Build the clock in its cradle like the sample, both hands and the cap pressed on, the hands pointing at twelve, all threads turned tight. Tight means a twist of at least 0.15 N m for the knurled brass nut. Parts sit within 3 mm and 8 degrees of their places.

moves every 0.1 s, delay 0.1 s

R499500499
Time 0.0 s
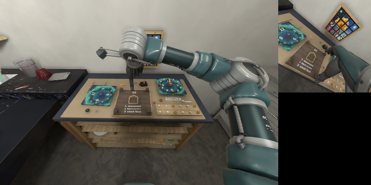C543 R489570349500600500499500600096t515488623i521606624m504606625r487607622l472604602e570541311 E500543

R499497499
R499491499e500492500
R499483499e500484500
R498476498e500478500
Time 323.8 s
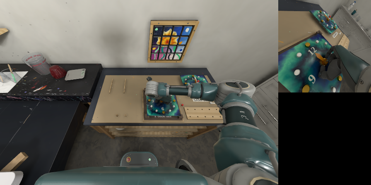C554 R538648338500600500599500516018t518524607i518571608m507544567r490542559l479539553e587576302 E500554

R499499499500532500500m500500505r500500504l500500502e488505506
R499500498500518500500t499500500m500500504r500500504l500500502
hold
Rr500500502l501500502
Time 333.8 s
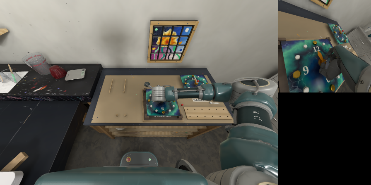C554 R538646339500600500575500566004t521534606i518560609m507545563r490543556l478542551e593568299 E500554

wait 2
Rt498512494i503485490
hold
R498500500500499500500
hold
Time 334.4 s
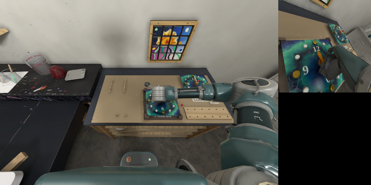C554 R539646339500600500575500566004t522533606i520560609m507545563r490543556l478542551e594568299 E500554

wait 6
R497499500501500500500t496512494
R497499500501501500500
R497499500500501500500
R498498500500501500500
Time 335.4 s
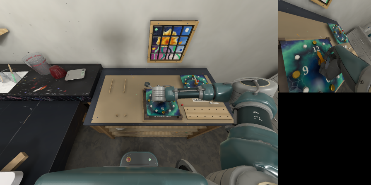C554 R539646338500600500576500565004t522533606i520560609m507545563r490543556l478542551e593568299 E500554

hold
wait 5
R499499499500500500500
hold
hold
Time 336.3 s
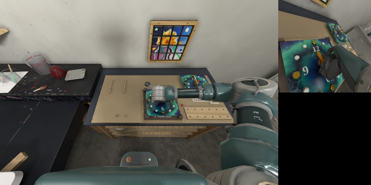C554 R539646338500600499577501564004t521533606i521560609m507545563r490543556l478542551e594569299 E500554

hold
R499499499500500500500t495512495i501484489
hold
hold
hold
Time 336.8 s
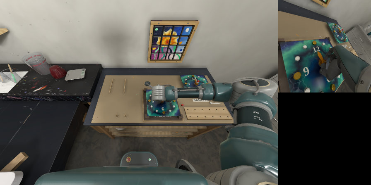C554 R539646338499600499577501564004t519533607i518559609m507545563r490543556l478542551e594569298 E500554

hold
R499499498501503499500t499506497i502491495
R498499499501507499500t500500499i500499500
R498500499500511499500t500499500i500501500
R497500499500513500500t500498500i500502500
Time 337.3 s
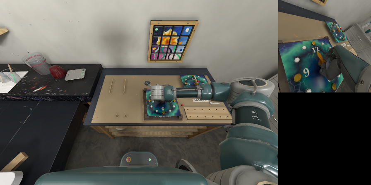C554 R539646338500600500583500556005t519533606i518560609m507545563r490543556l478542551e592570300 E500554

R498500500500514500500t500497500i500502499
R498500499500515500500t500497500i500503499
R499500499500517499500t499492501i499509499m500499504r500498503l501498502
R500500498500519499500t498493500m500499506r500499503l501497503e490505506
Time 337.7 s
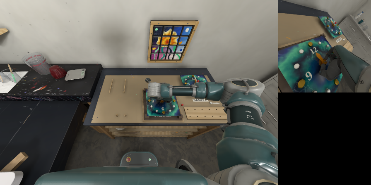C554 R538646338500600500593500537012t519528607i518565608m507545564r490543557l478541552e589573302 E500554

R500501499500523500500m500500506r500498506l500498505
R499502499500527500500m500500506r500500504l500499504
R498504499500528500500m499500505r500500502
R498504499500526500500m499499504r500500502l501500502
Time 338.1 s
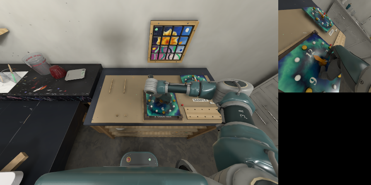C554 R538647338500600500600500507019t517523606i517571608m507544571r490541562l478539556e585575304 E500554

R499503500500522500500r500500502e492507503
R499503499500517500500m500500501r500500502l500500502e494500504
R499501499500509500500r500500502
hold
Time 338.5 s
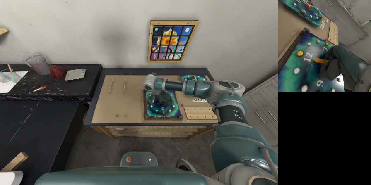C554 R538648338500600500597500478019t517523606i517571608m506543574r490541564l478539559e581578305 E500554

Rr500499501
Rr500499501
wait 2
Rt500505500i500495500
hold
R499499499500499499500i501495500
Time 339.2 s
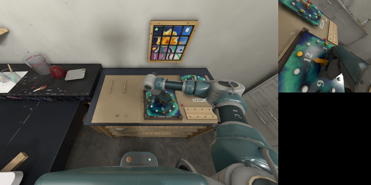C554 R538648338500600500598500478014t517526607i517567608m506544574r490540566l478539559e582578305 E500554

R499499499500498499500t500501500i501495500
R499499499500495500500t500500499i501497499
R499500499500490500500t500505497i501493496m500500498r500500498l501501499
R499500499500481500500t501510496i502489494m500500497r500500497l501501497
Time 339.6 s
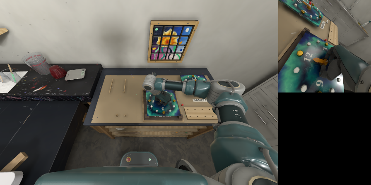C554 R538648338500600500599500485012t517527606i518565608m506544573r490540565l479539559e582578305 E500554

R499500499500471500500t500506498i501494497m500500497r500500497e510488497
R500499499501465500500t500503499i501495498m500500497r500500497l501500498
R500499499501462500500t500504498i501494497m500500497r500500497l500500498
R500500499500461500500t500503499i501495498m500500497r500500497l500500498e519485490
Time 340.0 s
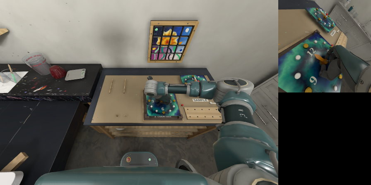C554 R538648338500600500595500531012t518528606i518566608m506544569r490540561l479540555e587573303 E500554

R500500499500461500500m500500497r500500497l500500498
R500499499500465500500m500500497r500501497l500501498
R500499499501469500500t500504498i501493497m500500497l500501498
R499500499501475500500t500506497i501491496m500500497r500501498l500501498e515491488
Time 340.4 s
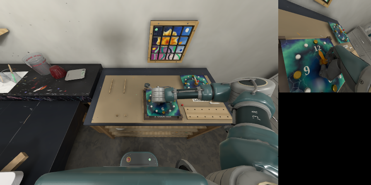C554 R539648338500600500568500573012t518528606i518566608m506544565r490541558l479541553e595568298 E500554

R499500499500481500500m500501498
R499499499500486500500t500508497i502489495r499501499l500501499
R499499499500489500500t500509496i502488494
R499499499501490500500t500505498i502492497m500501499r500501499
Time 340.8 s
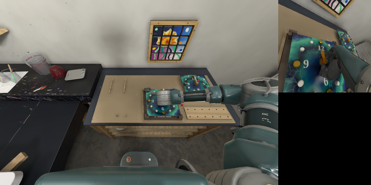C554 R539648338500600500550500587012t518528606i517566608m506545563r490542557l478542551e599565294 E500554

R499499499501490500500t500506497i502491496r500501499
R499499499500490500500t500505498i502492497r500501499
R499499499500491500500t500506497i501491495e505494495
R499499499500493500500t500508497i502489495
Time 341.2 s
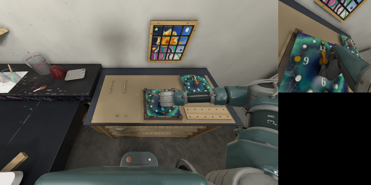C554 R539648339500600500539500592012t518528606i518566608m506545562r490543556l478542551e601564292 E500554

R498500499500495500500t499509496i502488494
R498499499500496500500t499510495i502487493
R498499499501496500500
R498499499501497500500t500513495i503484493
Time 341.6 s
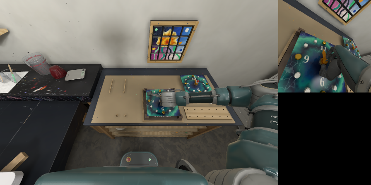C554 R539649339500600500532500595012t519528606i517566608m506545562r490543556l478542551e602563291 E500554

R499499499500501500500
hold
hold
hold
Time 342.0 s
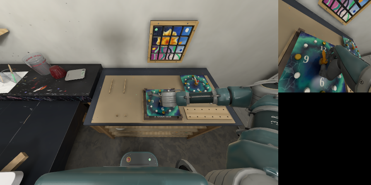C554 R539648339500600500533500594012t519528607i517565608m506545562r490543556l478542551e602563291 E500554

hold
R497500499500502499500t500508497i502491496
R496500499500505499500t500501500i500499500
R496500499500508499500t500499500i500501500
R497500499500511500500t501498500i500502500
R497501499500513500500t500497500i500502499
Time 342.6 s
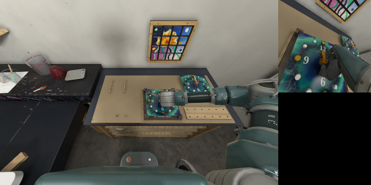C554 R538648339500600500541500591013t518528607i517567609m506545562r490543556l478542551e600565294 E500554

R498500499500514500500t500497500i500502500
R499500499500512499500t500497500i500503500
R499500499500509499500
R499500499500505500500e497500503
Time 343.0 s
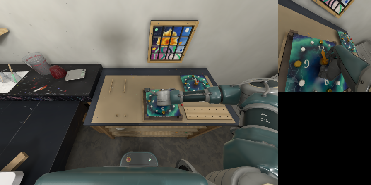C554 R538649338500600500556500583019t518524606i517570608m506545562r490543556l478542551e597567296 E500554

R499499499500502500500t499500500m500499505r500498504l501498502e498498502
R500499499i500499500m500499506r500499504l501497503e500496501
Rm500500506r500498507l500499504e500499500
Ri500499499m500500506r500499505l500499503
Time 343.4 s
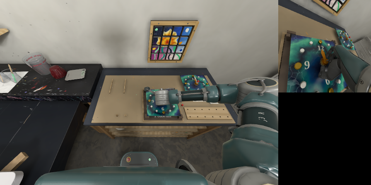C554 R538649338500600500559500581019t518523606i517571608m506544567r490541559l479540553e596566297 E500554

Rm500499505r500499505
Rm500499504r500500502l500500502
Rt499500500r500500502l500500502
R499499499500501500500t500503500i500498500l501500503
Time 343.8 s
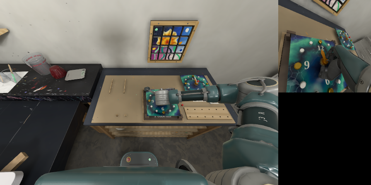C554 R538649338500600500559500581018t518523606i517570607m506543574r490540565l478539557e596566297 E500554

R500498499500506500500t500502500i500499500
R500497499500512500500t500506498i501495498m500500498r500500498l500501500
R499496499500521500500t500502500i500499500m500500501r499500500l500500501
R498495500500528500500t500504499i501495499m500500499r500500499l500500499
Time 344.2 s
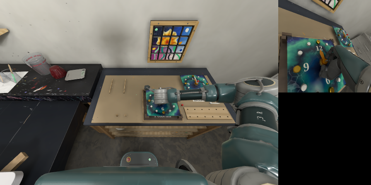C554 R539648338500600500571500570012t517528606i518566606m506543573r490540565l479539559e594568298 E500554

R498495500500530500500t500508497i501491497m500500497r500500497l500500498e482507513
R498497499500529499500t501511496i502489496l501500497
R499498499500523499500t500497502i499504502m500500502r500500502l500500502
R499499499500515500500t500494503i499506503m500500502r500500502l500500502
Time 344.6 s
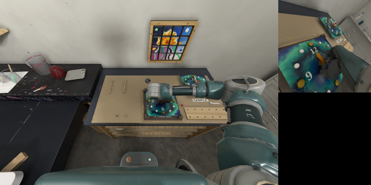C554 R538646338500600500593500537004t517533605i518562606m506543571r490540563l479539557e588571303 E500554

R499499498500508500500t501493502m500500502r500500502
Rt500497501i500502501m500500502r500500501l500500501
hold
Rt500501500i500499500
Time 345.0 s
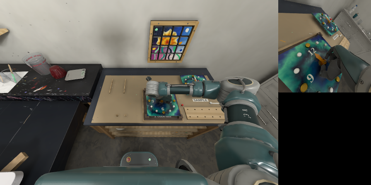C554 R538646338500600500595500531012t518528607i518566608m506543574r490540566l478539559e587572303 E500554

hold
Ri500499499
Rt500503499i500497499
Rt500505500i501495500
R499500500500499500500t500504500
Ri500495500
Rt500502500i500495500
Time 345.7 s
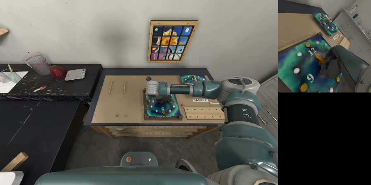C554 R538646338500600500595500531006t518532607i518562608m506543574r490540566l478539560e587572303 E500554

R499499499500499500500i500500499
R499499498500498500500t500502498i501495497m500500499r500500499l501500499
R499499498500495500500t501507495i502490494m500500497r500500497l501500497
R499499499500492500500t502511493i503486492
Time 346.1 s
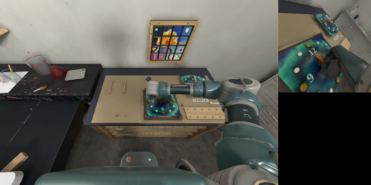C554 R538646338500600500594500533004t518533606i518561608m506543574r490540565l479539559e587572303 E500554

R499498499500489500500m500500497r500500497l501500497
R499498499500486500500t501513494i502486492m500500497r500500497
R499498500500485500500i500486492m500500497r500500497l501500498
R498499499500485500500m500500497r500500497l500500498e507492496
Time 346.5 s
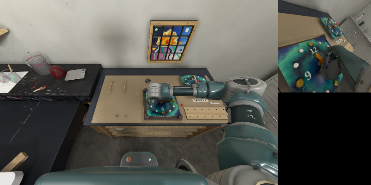C554 R538646338500600500586500551003t519533606i522559608m506543569r490540561l479539555e590570301 E500554

R499499499501486500500m500500497l500500498
R499500498501487500500m500500497r500501497l500501498
R499500498500490500500
R499500498500492500500t501514492m500500497l500501499
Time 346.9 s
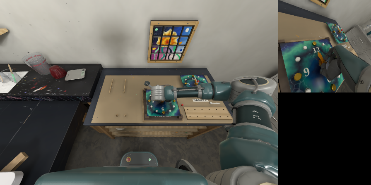C554 R538646339500600500577500564003t519533607i518559608m506543566r490540558l479540553e593568300 E500554

hold
Rt500514492m500501498r499501499l500501499
hold
hold
Rm500501500r500502499l500501499
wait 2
R499499498500504499500t499516491i503484490
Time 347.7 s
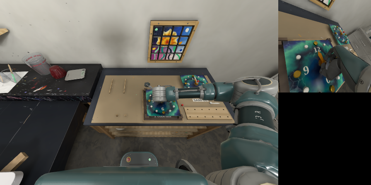C554 R538646339500600500573500568004t519533607i518559608m506545563r490543556l478542551e594567299 E500554

R499499498500508499500i504483490
R498499498500512500500t499516490
R499499498500515500500
R499499498500518500500e490504507
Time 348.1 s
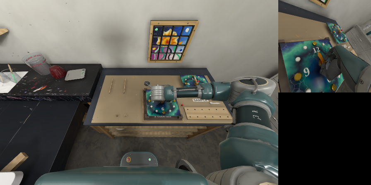C554 R538646339500600500579500561004t518533607i518559608m506545563r490543556l478542551e592568300 E500554

R499499498499520500500
R498499498499520500500
R498499497500520500500
R498499497500520499500
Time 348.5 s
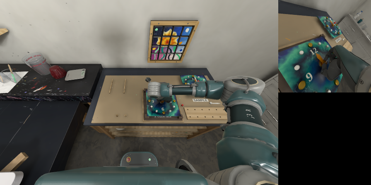C554 R538646338500600500592500538004t515533607i518559608m506545563r490543556l478542551e588571302 E500554

R499500497500521500500
R499500496499520500500t507517490
R499500496499518500500
R498500496499513500500e495502503
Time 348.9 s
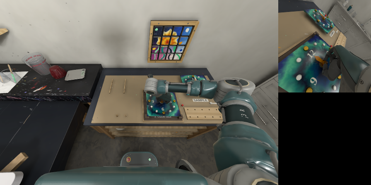C554 R538646339500600500600500509004t512533607i518559609m506545563r490543556l478542551e584575304 E500554

R498500495500509500500
R498500495500507499500
R498500495500506499500
R498500495499506500500
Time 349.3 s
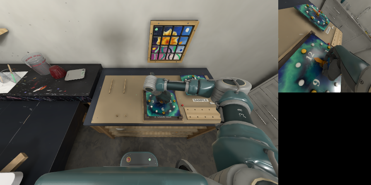C554 R538646339500600500600500497004t512533607i518559609m506545563r490543556l478542551e583575304 E500554

R498500495499506500500
R498500495499505500500t510517489
R498500494500505500500
R498500494500505500500
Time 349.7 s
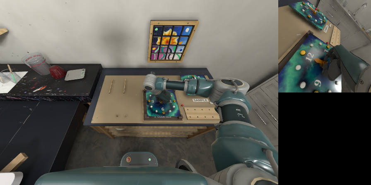C554 R538646339500600500600500491004t513533607i518559609m506545563r490543556l478542551e583576304 E500554

R498500494499505499500
R497500494499505499500e498498502
R497500494500505500500e497496503
R497500494500505500500t503516491e498494503
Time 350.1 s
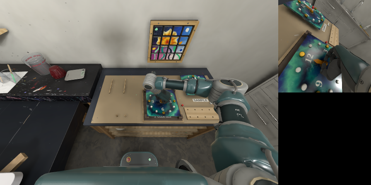C554 R538646339500600500599500484003t518534606i518558608m506545563r490543556l478542551e582575305 E500554

R497500494499505500500e497496503
hold
hold
hold
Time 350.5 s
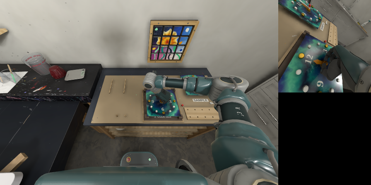C554 R538646339500600500598500480003t517534606i518558608m506545563r490543556l478542551e581573306 E500554

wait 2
R499499498500500500500
hold
R499499498
hold
R499500499500500500500
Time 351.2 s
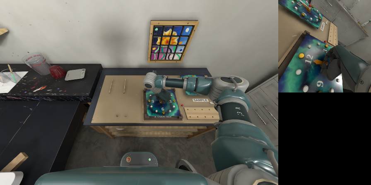C554 R538646339500600500598500480003t517534607i518558608m506545563r490543556l478542551e581573306 E500554

hold
hold
hold
R499499499500500500500
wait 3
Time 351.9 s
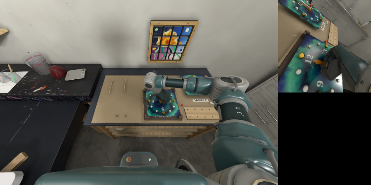C554 R539646340499600500598501481003t517534607i518558608m506545563r490543556l478542551e581573306 E500554

R498499496t504513493i503487492
R497499494500499499500t501505497i501495497
R497500494499497499500t500499500i500501500
R498500494499494500500
R498500494500491500500t499497500i499502500
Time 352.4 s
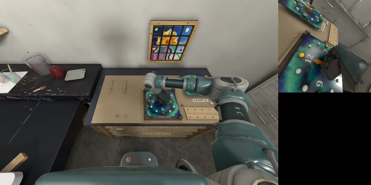C554 R538646339500600500599500483004t518533606i518559608m506545563r490543556l478542551e581573306 E500554

R498499496500488500500t499497501i499502500
R499500499500486500500t499495500i499506500m500500501r500500501l500500501
R500500500500484500500t500491501i499512499m500499505r500498504l500498504
R500501500501482500500t500494501i499509499m500500506r500499503l501497504
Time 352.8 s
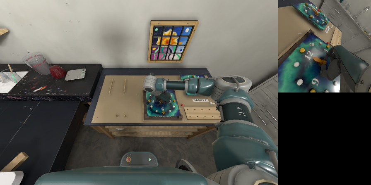C554 R538646338500600500600500504014t517526607i517567608m506545565r490542557l478542552e584572306 E500554

R500501499501481500500t500497499i499504499m500500506r500498506l500499503
R499500499500481500500t500500499m500500505l501498503e507492497
R499500499500481500500i500499500m500499505r500500504l501498503
R499499500500480500500r500500502l501499503
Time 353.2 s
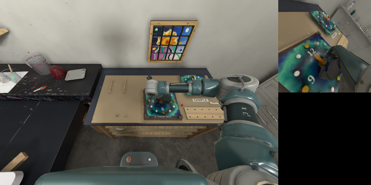C554 R538646338500600500595500531019t517523606i517571607m506544572r490540563l479538557e587569304 E500554

R500500499500480500500r500500502
R500499499501482500500r500500502e510492494
R500499499501483500500l500501501
R499499499500485500500
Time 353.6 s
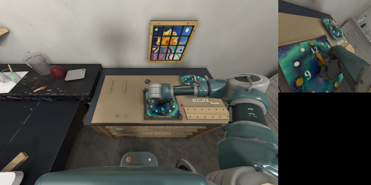C554 R538646338500600500585500552018t517524606i517570608m506544574r490540565l479538558e589567302 E500554

R499500499500488500500
R499500499500493500500
hold
R499499499
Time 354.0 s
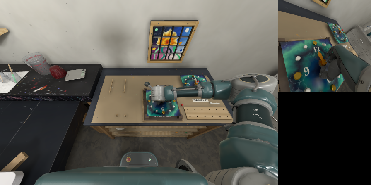C554 R539646338500600500577500564018t517524606i517570608m506544574r490540566l479539559e592566300 E500554

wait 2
R499496499t499495500i499506500
R499493499t498489504i498511504
R499490500
R499489499
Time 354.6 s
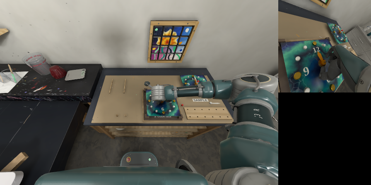C554 R539645338500600500577500564030t516516609i515578610m506544574r490540566l479539559e593565300 E500554

R499487499e503491499
R499486499e503491499
R499484499e503489499
R499485499e503493498
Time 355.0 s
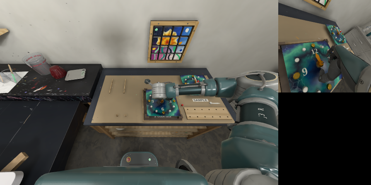C554 R538639339500600500577500564034t515513610i515581612m506544574r490540566l479539559e594561300 E500554

R499489499e503496498
Re503500498
hold
hold
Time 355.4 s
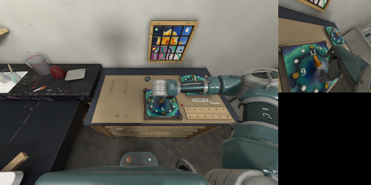C554 R538636338500600500577500564034t515513610i515581612m506544574r490540566l479539559e594560300 E500554

hold
R499500499
hold
R499500499
hold
R499500499
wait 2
Rt500500501i500501502m500500501
Rt501496507i501506508m499501512
